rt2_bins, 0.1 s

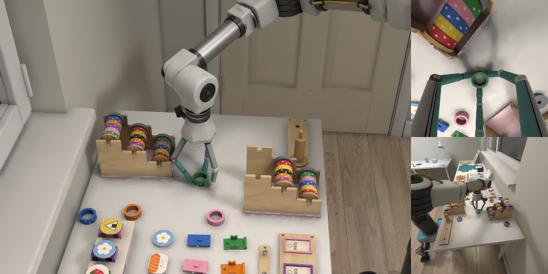R 572 -257 13, 0 0 -100, -100 1 0, 38, tips 0 -24 198, 23 13 199, -22 13 198. Base. Camera 712 891 1115, -10 -76 -64, -99 15 -2

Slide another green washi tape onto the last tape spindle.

0 128 128 135 128 128 128 223 128 128 128 128 128 128 128 128 128 128 128 128
